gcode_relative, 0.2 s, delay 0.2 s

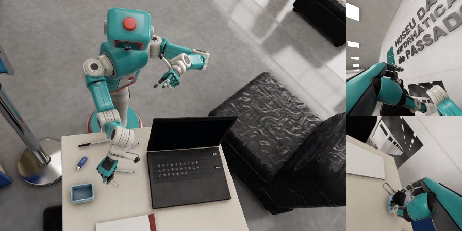R 475 -318 143, 16 -7 -98, 31 -94 12, 14, tips 10 14 82, 11 48 83, 4 29 41, -6 27 38, -14 27 34. L 355 -58 346, 16 -95 -27, -59 13 -80, 47, tips 10 8 81, 10 -69 82, 4 -29 49, -7 -26 44, -14 -26 39. Camera 678 -427 994, -28 45 -85, 60 77 21

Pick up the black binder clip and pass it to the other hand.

T1 G91 G1 X-3.7 Y14.6 Z14.8 A0.4 B-3.2 C5.3 S0.0
T2 G91 G1 X4.1 Y0.5 Z0.0 A2.4 B-7.6 C0.9 S47.0
